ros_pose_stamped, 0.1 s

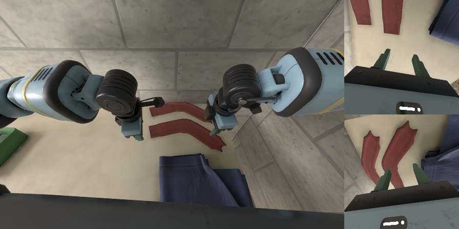R 454 -129 165, 20 3 -98, -96 -18 -20, 59. L 420 135 164, 21 4 -98, -96 -19 -21, 60. Base. Head 3 49. Camera 187 4 519, 66 3 -75, 5 -100 0
right_pose: {position: {x: 0.4537, y: -0.1291, z: 0.1651}, orientation: {x: -0.765, y: 0.636, z: -0.067, w: 0.078}}
right_gripper: {position: 0.0593}
left_pose: {position: {x: 0.4200, y: 0.1348, z: 0.1644}, orientation: {x: -0.769, y: 0.631, z: -0.068, w: 0.081}}
left_gripper: {position: 0.0598}
base: {forward: 0.0000, left: 0.0000, turn_left: 0.000}
head: {pan: 0.051, tilt: 0.849}

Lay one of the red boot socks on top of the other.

right_pose: {position: {x: 0.4604, y: -0.1315, z: 0.1646}, orientation: {x: -0.775, y: 0.625, z: -0.061, w: 0.075}}
left_pose: {position: {x: 0.4298, y: 0.1364, z: 0.1639}, orientation: {x: -0.792, y: 0.602, z: -0.065, w: 0.077}}
head: {pan: 0.049, tilt: 0.849}
